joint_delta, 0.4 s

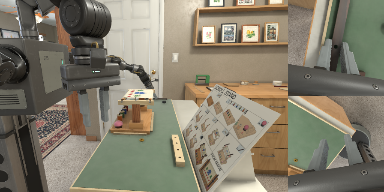R joints 146 56 -130 125 -81 28 25, 400 -399 264, 0 0 -100, -81 -59 0, 31. L joints 87 52 -116 42 -37 24 -92, 674 632 39, 49 -7 -87, -14 -99 0, 17. Torso joints 712. Base. Camera 490 -741 399, 5 97 -24, 100 -6 -1

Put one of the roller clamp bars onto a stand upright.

R501501500501500500500500 L521512502530484483501483 B500500500
